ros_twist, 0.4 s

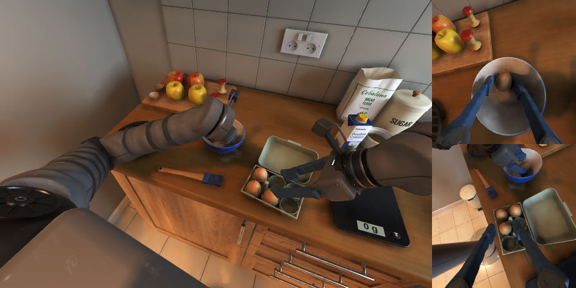R 392 13 1011, 9 58 -81, 99 -16 0, 41. L 535 246 951, 61 19 -77, -11 -94 -32, 50. Camera 90 37 1426, 60 32 -73, 47 -88 0

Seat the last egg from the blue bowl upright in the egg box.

right_twist: {linear: {x: 0.000, y: 0.000, z: 0.000}, angular: {x: 0.00, y: 0.00, z: 0.00}}
right_gripper: {position: 0.041}
left_twist: {linear: {x: 0.015, y: 0.005, z: -0.020}, angular: {x: 0.00, y: 0.00, z: 0.00}}
left_gripper: {position: 0.050}
